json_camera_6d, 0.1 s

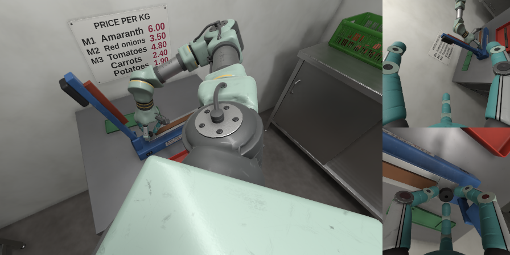R -176 21 741, -8 67 74, -86 33 -39, 32, tips 0 -23 146, 20 13 146, -22 13 147. L -428 148 195, 38 -67 64, 83 55 8, 142, tips 0 82 147, 71 -41 147, -71 -41 147. Base. Head -73 51. Camera 690, 0 -63 -77
{"right": {"position": [-0.176, 0.021, 0.741], "rotation": [0.508, 0.662, -0.551, -0.858, 0.332, -0.392], "gripper": 0.032, "thumb": [0.000, -0.023, 0.146], "index": [0.020, 0.013, 0.146], "middle": [-0.022, 0.013, 0.147]}, "left": {"position": [-0.428, 0.148, 0.195], "rotation": [0.405, -0.499, -0.766, 0.829, 0.553, 0.078], "gripper": 0.142, "thumb": [0.000, 0.082, 0.147], "index": [0.071, -0.041, 0.147], "middle": [-0.071, -0.041, 0.147]}, "base": [0.000, 0.000, 0.000], "head": [-1.267, 0.884]}

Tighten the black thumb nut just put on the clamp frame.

{"right": {"position": [-0.176, 0.020, 0.739], "rotation": [0.866, 0.411, -0.283, -0.494, 0.619, -0.611], "gripper": 0.034, "thumb": [0.000, -0.025, 0.146], "index": [0.021, 0.013, 0.146], "middle": [-0.022, 0.013, 0.147]}, "left": {"position": [-0.428, 0.148, 0.195], "rotation": [0.406, -0.498, -0.766, 0.829, 0.553, 0.079], "gripper": 0.142, "thumb": [0.000, 0.082, 0.147], "index": [0.071, -0.041, 0.147], "middle": [-0.071, -0.041, 0.147]}, "base": [0.000, 0.000, 0.000], "head": [-1.267, 0.884]}
